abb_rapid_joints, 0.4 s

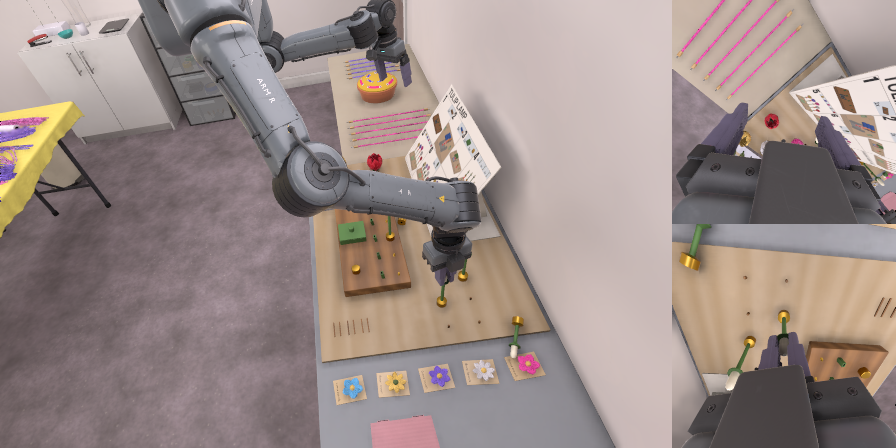R joints 23 43 -46 66 -58 -33 161, 412 -383 129, 0 0 -100, -97 -25 0, 14. L joints -3 8 -10 109 47 -97 3, 423 281 296, 17 1 -99, 61 -78 10, 94. Torso joints 717. Base. Camera 214 -925 928, -4 69 -72, 99 -8 -13
T_ROB_R: MoveAbsJ [22.9,42.8,-46.5,66.4,-58.0,-33.2,160.5], vmax, fine, tool0;
T_ROB_R: g_MoveTo 14.2;
T_ROB_L: MoveAbsJ [-3.4,8.3,-9.9,109.0,47.2,-96.8,3.1], vmax, fine, tool0;
T_ROB_L: g_MoveTo 94.0;
Set_torso [716.9];
Set_base [0.0,0.0,0.0];

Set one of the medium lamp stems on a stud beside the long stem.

T_ROB_R: MoveAbsJ [22.6,43.9,-45.6,68.9,-59.9,-33.8,162.4], vmax, fine, tool0;
T_ROB_R: g_MoveTo 0.5;
Set_base [0.0,-0.1,0.0];
